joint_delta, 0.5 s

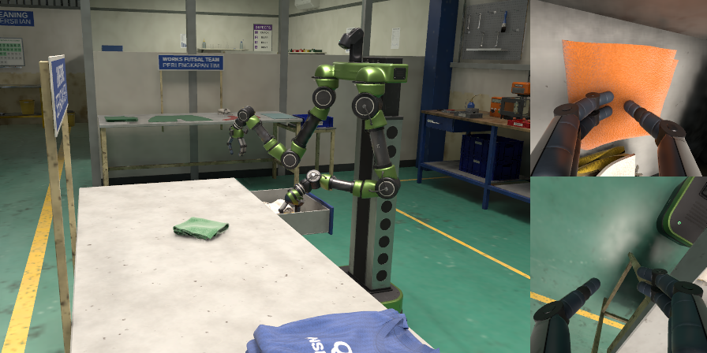R joints 30 20 119 -18 -102 -161, 484 -488 903, 1 0 -100, -53 85 0, 50, tips 0 -34 145, 12 33 146, -12 33 147. L joints -40 -24 119 -42 -54 -127, 390 72 675, 30 0 -95, 95 0 30, 14, tips 0 16 146, 12 -15 147, -12 -15 147. Torso joints 488. Base. Camera 1231 2202 1441, -31 -92 -23, -95 32 1

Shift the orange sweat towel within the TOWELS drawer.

R500500500500500500499t500500500i500501500m500501500 L513512481477530510501t500500500i500500500m500500499 B500500500
